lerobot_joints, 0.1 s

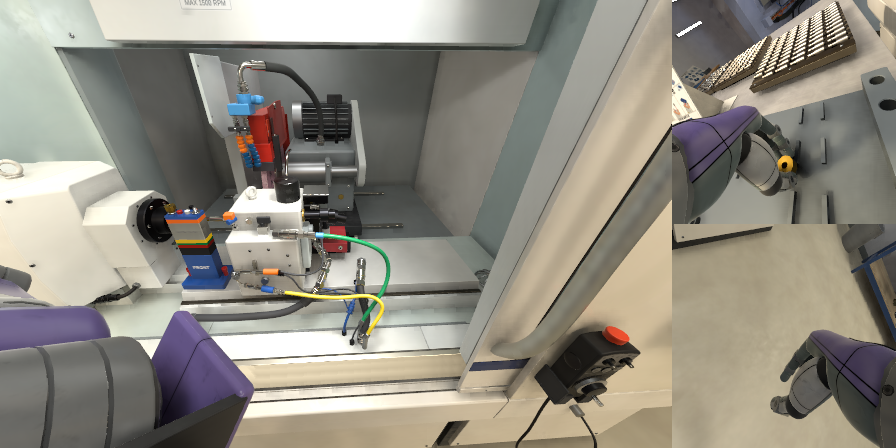R joints -26 11 12 85 -5 -51 33, 60 -372 640, -48 4 -88, 68 -62 -39, 13, tips 14 27 125, 15 67 125, 6 43 74, -10 40 66. L joints 144 99 71 115 -32 -52 -77, -378 412 950, 0 -1 -100, 94 -34 0, 19, tips 15 -28 124, 24 -61 125, 6 -63 125, -10 -41 60. Torso joints 541. Base. Head 37 31. Camera 73 54 1458, 68 52 -52, 60 -80 0
{"right_j1.pos": -25.9, "right_j2.pos": 10.9, "right_j3.pos": 12.1, "right_j4.pos": 85.2, "right_j5.pos": -5.5, "right_j6.pos": -51.3, "right_j7.pos": 33.1, "right_grip.pos": 14, "right_thumb_x.pos": 14.4, "right_thumb_y.pos": 27.0, "right_thumb_z.pos": 124.6, "right_index_x.pos": 15.1, "right_index_y.pos": 66.7, "right_index_z.pos": 125.4, "right_middle_x.pos": 6.2, "right_middle_y.pos": 43.5, "right_middle_z.pos": 74.2, "right_ring_x.pos": -9.8, "right_ring_y.pos": 40.2, "right_ring_z.pos": 65.6, "left_j1.pos": 144.3, "left_j2.pos": 99.2, "left_j3.pos": 71.2, "left_j4.pos": 114.5, "left_j5.pos": -32.0, "left_j6.pos": -51.9, "left_j7.pos": -76.5, "left_grip.pos": 20, "left_thumb_x.pos": 14.7, "left_thumb_y.pos": -27.7, "left_thumb_z.pos": 124.0, "left_index_x.pos": 24.3, "left_index_y.pos": -60.6, "left_index_z.pos": 125.4, "left_middle_x.pos": 5.7, "left_middle_y.pos": -63.1, "left_middle_z.pos": 125.3, "left_ring_x.pos": -9.8, "left_ring_y.pos": -40.6, "left_ring_z.pos": 60.1, "t1.pos": 541.0, "forward.pos": 0.0, "left.pos": 0.0, "turn_left.pos": 0.0, "pan.pos": 37.2, "tilt.pos": 31.4}

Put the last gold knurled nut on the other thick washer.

{"right_j1.pos": -25.9, "right_j2.pos": 10.9, "right_j3.pos": 12.1, "right_j4.pos": 85.2, "right_j5.pos": -5.4, "right_j6.pos": -51.3, "right_j7.pos": 33.1, "right_grip.pos": 13, "right_thumb_x.pos": 14.5, "right_thumb_y.pos": 27.5, "right_thumb_z.pos": 124.1, "right_index_x.pos": 14.9, "right_index_y.pos": 65.8, "right_index_z.pos": 124.9, "right_middle_x.pos": 6.3, "right_middle_y.pos": 43.2, "right_middle_z.pos": 74.0, "right_ring_x.pos": -9.8, "right_ring_y.pos": 40.2, "right_ring_z.pos": 65.7, "left_j1.pos": 142.6, "left_j2.pos": 97.6, "left_j3.pos": 70.2, "left_j4.pos": 116.5, "left_j5.pos": -34.8, "left_j6.pos": -53.5, "left_j7.pos": -74.8, "left_grip.pos": 5, "left_thumb_x.pos": 15.8, "left_thumb_y.pos": -41.3, "left_thumb_z.pos": 120.5, "left_index_x.pos": 22.9, "left_index_y.pos": -53.7, "left_index_z.pos": 123.3, "left_middle_x.pos": 5.5, "left_middle_y.pos": -56.5, "left_middle_z.pos": 123.0, "left_ring_x.pos": -9.8, "left_ring_y.pos": -40.6, "left_ring_z.pos": 58.6, "t1.pos": 541.0, "forward.pos": 0.0, "left.pos": 0.0, "turn_left.pos": 0.0, "pan.pos": 37.2, "tilt.pos": 31.4}
